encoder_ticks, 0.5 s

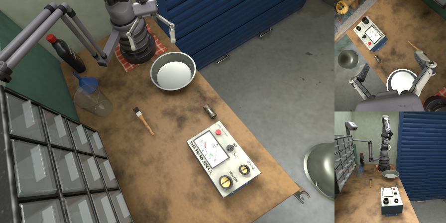R joints 39 7 122 -47 26 -107, 281 -310 382, 19 -57 -80, -96 -28 -2, 92. Camera 452 -599 707, -25 33 -91, 95 25 -17
2491,2128,3433,1516,2349,831,92

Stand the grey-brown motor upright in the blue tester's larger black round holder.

2470,2230,3368,1597,2361,740,56
